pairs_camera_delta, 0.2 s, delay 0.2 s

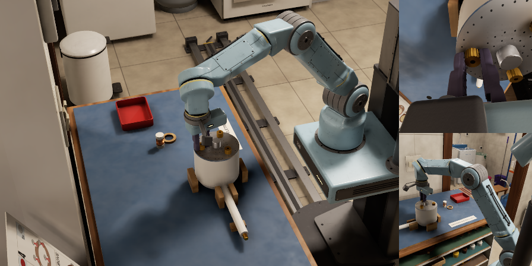R -2 32 1778, 3 78 62, 88 -31 35, 16. Camera 2172, -3 -78 -62

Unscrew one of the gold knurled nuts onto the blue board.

position x=+5 y=+3 z=-3 rotation rx=-1.2 ry=-39.1 rz=-30.8 grip=-16
